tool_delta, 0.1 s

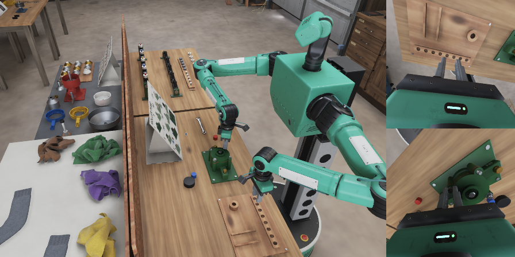R 172 982 1100, 0 100 0, -22 0 -97, 12. L 262 926 733, 1 100 0, -27 0 96, 24. Base. Camera 1083, 0 62 78, 100 -1 0

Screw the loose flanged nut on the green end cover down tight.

R500500501500500552488 L500500500
